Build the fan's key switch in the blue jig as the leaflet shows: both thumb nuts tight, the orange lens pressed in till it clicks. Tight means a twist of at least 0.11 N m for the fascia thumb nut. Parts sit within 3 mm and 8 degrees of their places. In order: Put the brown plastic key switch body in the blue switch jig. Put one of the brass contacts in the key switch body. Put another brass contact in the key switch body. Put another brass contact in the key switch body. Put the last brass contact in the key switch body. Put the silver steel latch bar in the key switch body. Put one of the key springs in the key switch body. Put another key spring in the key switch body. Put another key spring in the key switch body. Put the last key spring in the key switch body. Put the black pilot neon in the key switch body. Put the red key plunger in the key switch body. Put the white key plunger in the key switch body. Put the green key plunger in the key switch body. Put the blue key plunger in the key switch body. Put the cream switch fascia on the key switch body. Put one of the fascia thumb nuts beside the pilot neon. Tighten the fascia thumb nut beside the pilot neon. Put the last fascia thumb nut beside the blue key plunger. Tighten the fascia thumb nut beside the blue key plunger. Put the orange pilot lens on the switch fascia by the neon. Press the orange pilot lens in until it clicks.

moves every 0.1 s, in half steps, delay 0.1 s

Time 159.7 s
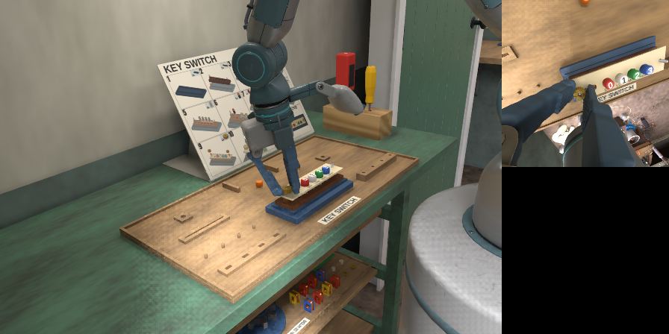C524 R515595437519598503597480511018e538450401

R499502487501612501500
R496502487500612500500
R495502489499612501500
R492502491501612501500
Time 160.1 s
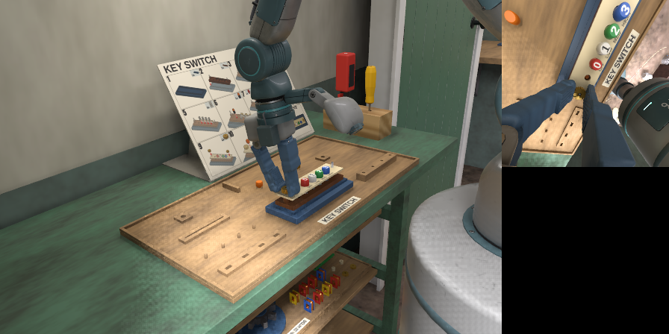C524 R514595435515598488574481436018e539452405

R490502493501612501500
R489502494500610500500
R489500497499610501500
R489500500501612501500
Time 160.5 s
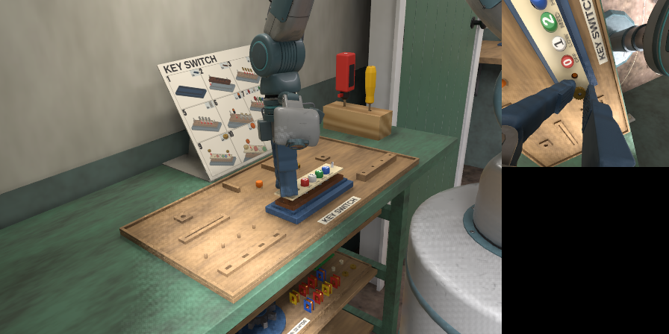C524 R512596433502598481504481402018e543451407

R489500503501612501500
R489500505501610501500
R491500508501610501500
R493500510501612501500
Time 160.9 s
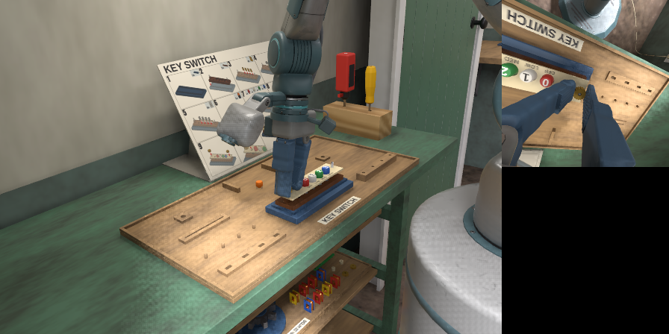C524 R510596434488598486431482430018e546449407

R494500511501612501500
R498500513503608500500
R500500511503600500500
R503500511501592501500
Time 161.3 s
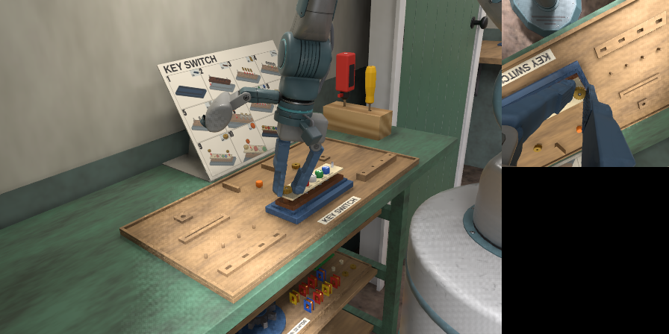C524 R509596436482598500402482501018e548447404

R503500511501580501500
R503500509501566501500
R501500507501558501500
R503500506501554501500
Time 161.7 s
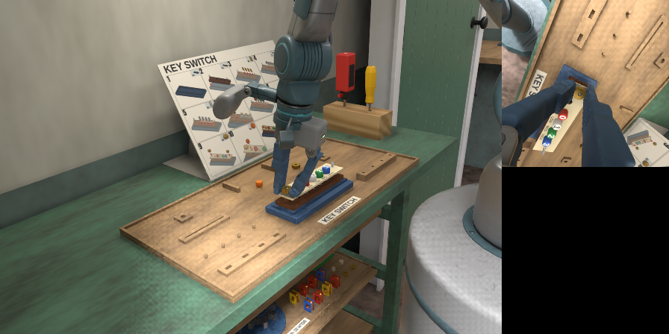C524 R509596437485598509417482553018e547446401

R503500506501554501500
R503500506501554501500
R504500504501554501500
R503500503501554501500
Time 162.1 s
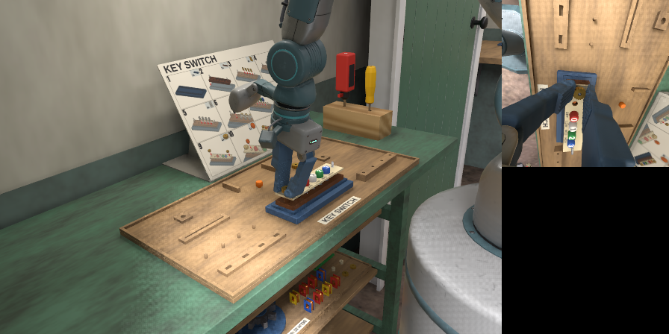C524 R510596439490598515444482581018e545446400

R504500501501554501500
R504500501501556501500
R504500501501550501500
R503500500500528500500
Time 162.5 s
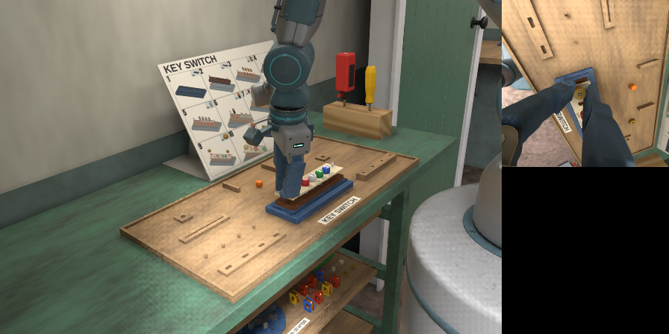C524 R511596439497598519481481596018e543446399

hold
hold
R500500500501500501511
hold
